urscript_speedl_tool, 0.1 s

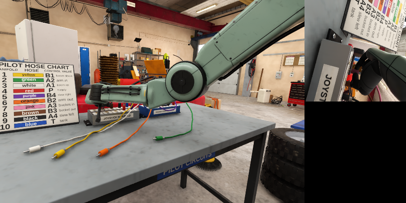R -256 170 812, 26 38 89, -93 -13 33, 1, tips 21 42 128, 24 69 130, 8 54 76, -13 52 68. Camera 1100, 1 18 98, 100 -4 0

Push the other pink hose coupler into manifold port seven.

speedl(in_tool([0.000, 0.000, 0.000, 0.00, 0.00, 0.00]), a=5)
rq_move(255)
set_thumb([0.000, 0.000, 0.000])
set_index([0.000, 0.000, 0.000])
set_middle([0.000, 0.000, 0.000])
set_ring([0.000, 0.000, 0.000])
